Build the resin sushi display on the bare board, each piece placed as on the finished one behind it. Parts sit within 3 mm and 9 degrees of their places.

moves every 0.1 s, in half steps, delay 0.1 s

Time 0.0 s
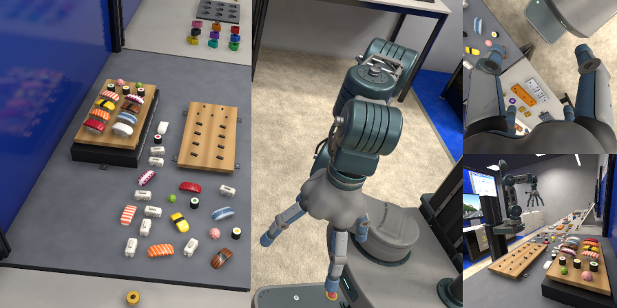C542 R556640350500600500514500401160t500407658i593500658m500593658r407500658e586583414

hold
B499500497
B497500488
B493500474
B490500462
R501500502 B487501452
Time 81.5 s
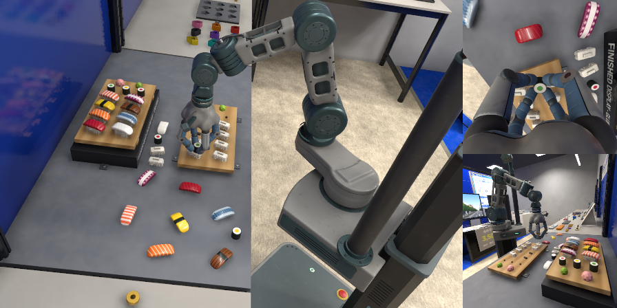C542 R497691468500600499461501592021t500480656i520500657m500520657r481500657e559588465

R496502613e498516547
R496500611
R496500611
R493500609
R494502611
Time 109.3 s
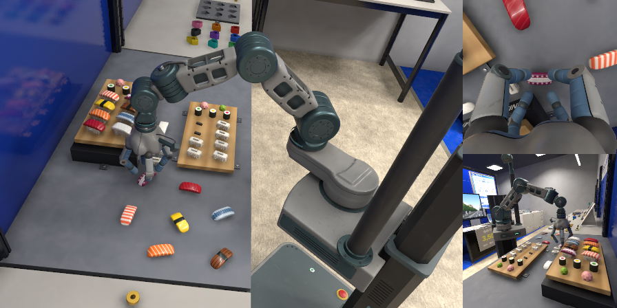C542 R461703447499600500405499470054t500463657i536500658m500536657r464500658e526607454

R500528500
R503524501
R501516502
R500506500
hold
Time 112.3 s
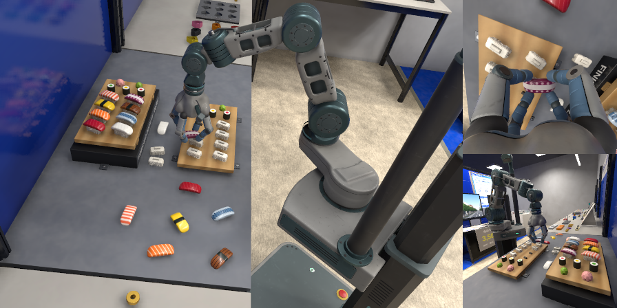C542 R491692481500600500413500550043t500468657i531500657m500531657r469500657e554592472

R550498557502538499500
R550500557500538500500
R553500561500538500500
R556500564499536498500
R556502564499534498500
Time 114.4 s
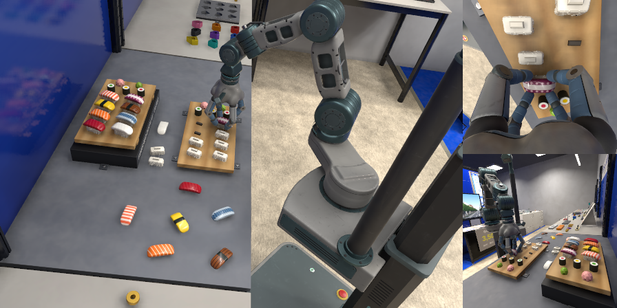C542 R517699511500600500458500591043t500468657i531500657m500531657r469500657e568590484

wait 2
Rt500503499i494500498m500494498r506500498
R500500500t500501500i501500500m500501500r499500500
Rt500498500i502500500m500502500r498500500
Rt500496500i504500500m500504500r496500500
Rt500492500i508500500m500508500r492500500
Rt500492500i508500500m500508500r491500500
Rt500495500i506500500r494500500
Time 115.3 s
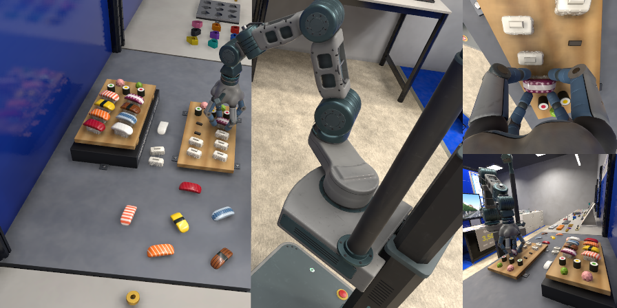C542 R517699511500600500458500591055t500462657i536500657m500536657r464500657e568591484

hold
R499488498m500501500
R501468496
R495460477500498500500
R482470445500496500500
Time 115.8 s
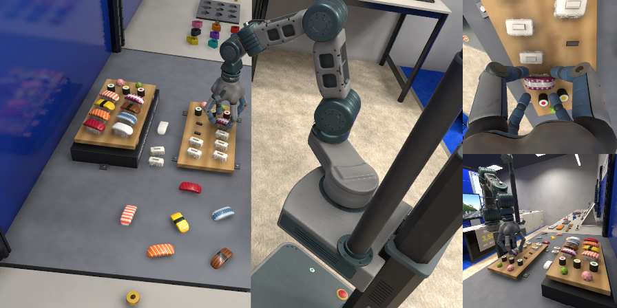C542 R517695510500600500458500591062t500459657i541500657m500541657r459500657e570590483

R471484417500494500500
R469494405500492500500
R469498405500492500500
R469500403500492500500e483500472
R469500403499490498500
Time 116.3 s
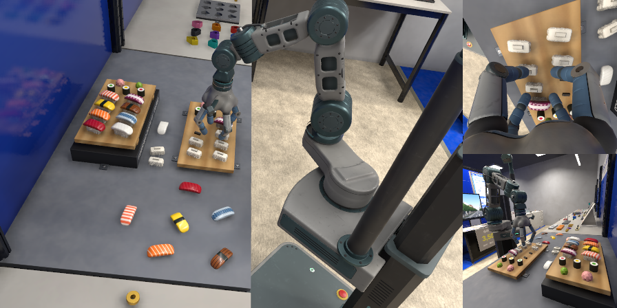C542 R509692487499600501452499588062t500459657i541500657m500541657r459500657e569587474

R469500405497490499500
R467500403498490501500
R468500401498492501500
R469504403500492500500
R470514407500492500500
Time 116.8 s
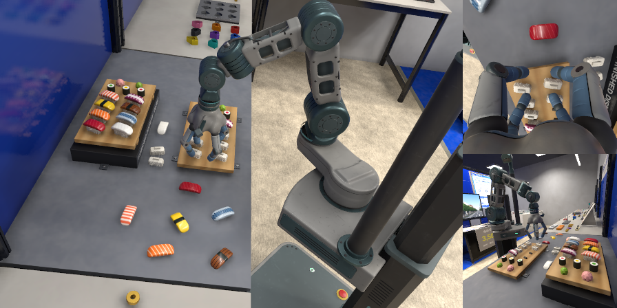C542 R501692461500600500445500584062t500459657i541500657m500541657r459500657e562587465

R473524414498492501500
R476532426498494501500
R483536447500494500500
R490538468
R497530484
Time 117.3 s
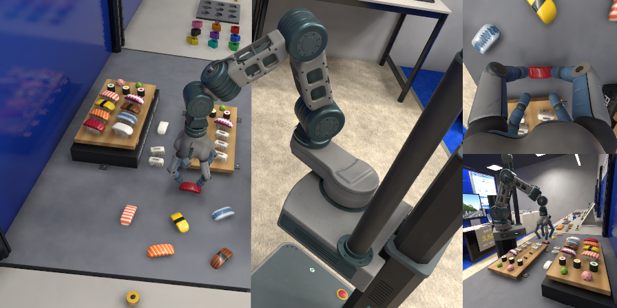C542 R495700441501600501440500580062t500459657i541500657m500541657r459500657e551590455

hold
R500502500
hold
hold
hold
R500516500
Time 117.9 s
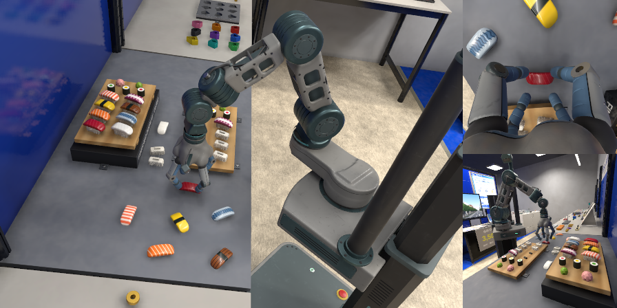C542 R495703440500600500440500580062t500459657i541500657m500541657r459500657e548591454

R500532500498498501500
R500534500
R501528502
R500516500
hold
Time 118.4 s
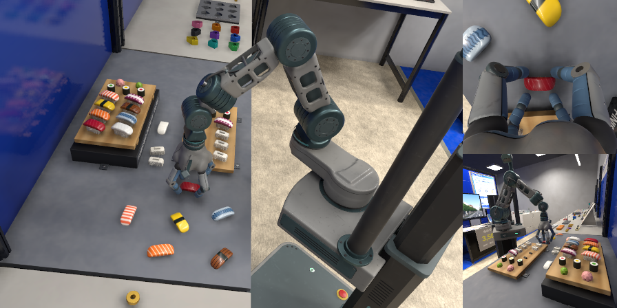C542 R495709440500600500439500579062t500459657i541500657m500541657r459500657e545593453

hold
hold
R500502500t500504500i495500500m500496500r505500500
hold
R500502500m500496500
Rt500504500i495500500m500496500r505500500
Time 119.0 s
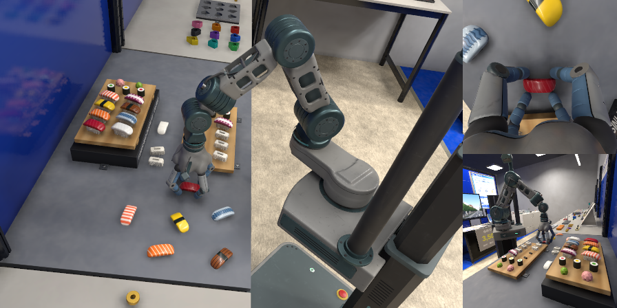C542 R494710440500600499439500579057t500462657i538500657m500538657r462500657e544594453

Ri495500500m500496500r505500500
Rt500504500i495500500m500496500
Rt500503500i495500500m500496500r505500500
R500498500t500503500i495500500m500496500r505500500
R500484500t500499500i499500500m500499500r499500500
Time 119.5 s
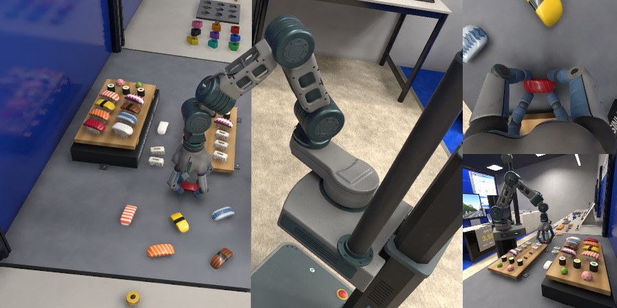C542 R494710440500600500439500579048t500467657i532500658m500533657r468500657e544594453

R501468502500502500500t500502499i495500498m500496498r504500498
R502450512500506500500t500505498i491500496m500491497r509500496
R500440527500508500500t500508498i487500495m500488496r513500495
R499440551500512500500t500507498
R500448571500516500500i489500496
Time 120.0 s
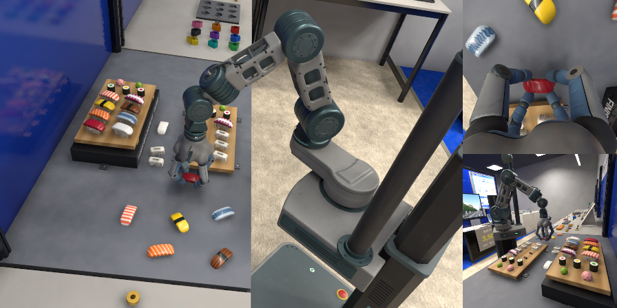C542 R494700443500600499442500581045t500468657i530500657m500531657r470500657e550590456

R500464584500516500500
R501480588499516498500r510500497
R501496582499514498500
R501508569502512499500
R498518547503508501500
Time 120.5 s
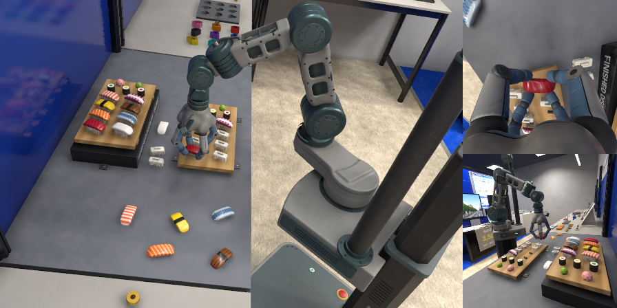C542 R495692464500600499454501589044t500468657i530500657m500531657r470500657e556589465

R498524526
R500516513500502500500
hold
hold
hold
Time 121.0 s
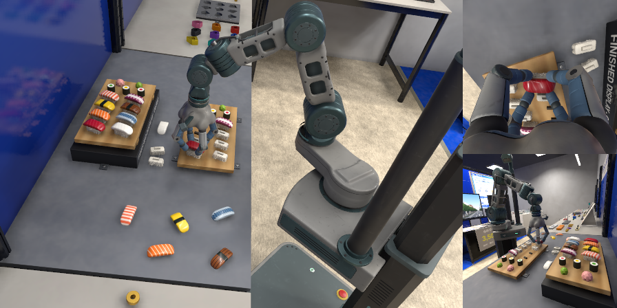C542 R494696471500600499458501591044t500468657i530500657m500531657r470500657e554590468

R501504497500494500500
R501508497500490500500
R500510500
R500512500
R500512500
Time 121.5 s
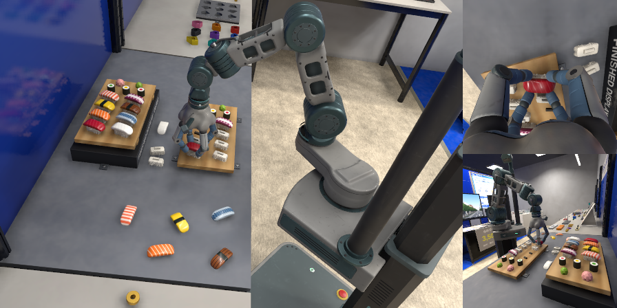C542 R495697471500600499454500589044t500468657i530500657m500531657r470500657e553590468

R500510500
R500506500
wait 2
Rt500503499i494500498m500495498r505500498
Rt500499500i501500500m500501500r501500500
R500500500t500498500i502500500m500502500r498500500
Rt500496500i504500500m500504500r496500500
Rt500493500i509500500m500507500r491500500
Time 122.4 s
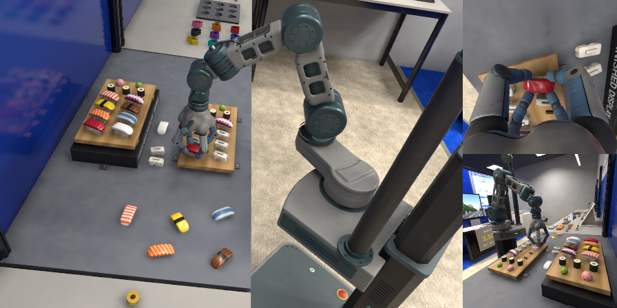C542 R495699471500600499454500589047t500466657i531500657m500533657r469500657e552591468

Rt500492500i509500500m500507500r489500500
Rt500496500r493500500
Ri503500500r497500500
R501488497500498500500
R503468495
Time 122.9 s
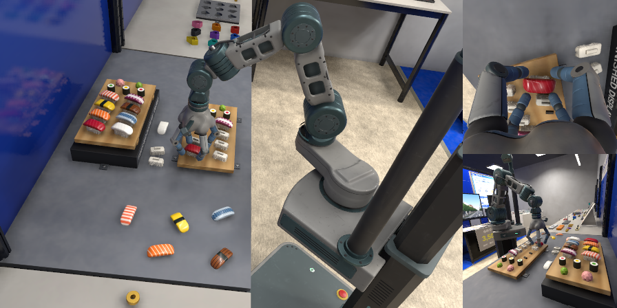C542 R495699471500600499454500589062t500459657i541500657m500540657r459500657e552591468

R509460474500492500500
R516468440500482500500
R524484412500474500500e525490473
R527494401500470500500e521494472
R530498402500466500500
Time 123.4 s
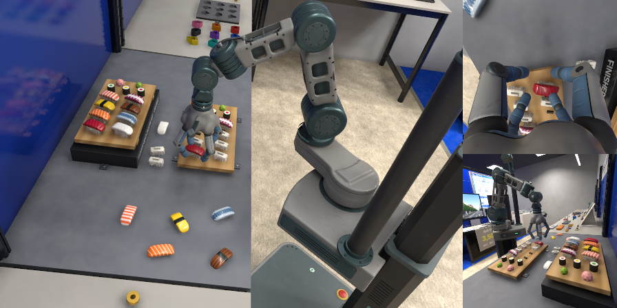C542 R498692459499600500443500582062t500459657i541500657m500540657r459500657e559588464

R526500405500464500500
R525500408499464498500
R524500412499464498500
R525500414500464500500
R525500414500464500500
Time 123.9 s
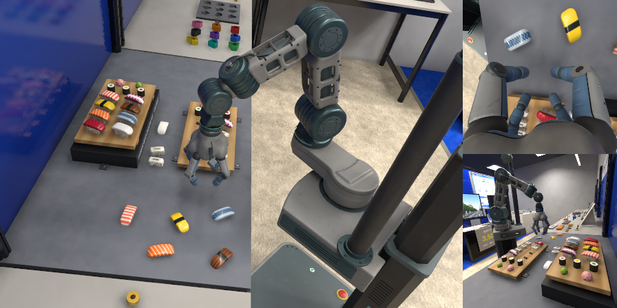C542 R505692434500600500420500559062t500459657i541500657m500540657r459500657e561586455

R524500417499464498500
R524500417499464498500
R525500414500464500500
R524500410500464500500
R525504408498464501500
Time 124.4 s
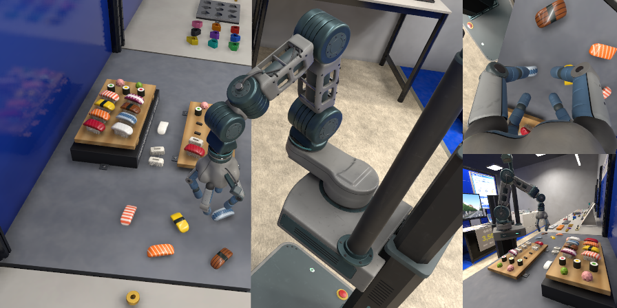C542 R512692411500600500404500529062t500459657i541500657m500540657r459500657e560586447

R526512405498464501500
R526522412500468500500
R523532421500474500500
R516538440499478498500
R512538465497484499500
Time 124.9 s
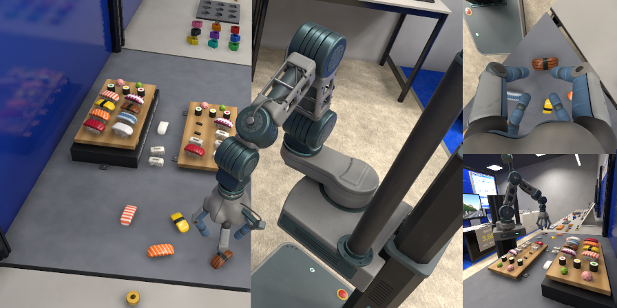C542 R518696387500600501400500499062t500459657i541500657m500540657r459500657e555588432

R505530482498492501500
hold
hold
hold
hold
